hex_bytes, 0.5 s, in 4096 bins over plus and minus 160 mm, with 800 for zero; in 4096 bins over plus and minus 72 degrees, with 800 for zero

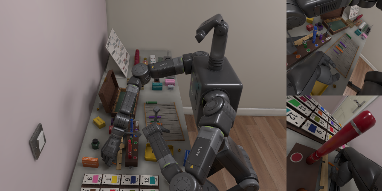R -143 977 842, -13 99 -1, -36 -6 -93, 3, tips 17 33 106, 18 60 108, 6 43 74, -10 40 66, -21 39 60. L 126 854 952, 73 52 44, 67 -43 -60, 11, tips 15 -29 124, 15 -65 125, 6 -44 75, -10 -40 66, -21 -39 60. Base. Camera 980, 1 56 83, 100 -2 0

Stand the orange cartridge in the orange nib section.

7FC7FD835800800800F6D800800800800800800800800800800800800800800800800800800800800800E24800800800800800800800800800800800800800800800800800800
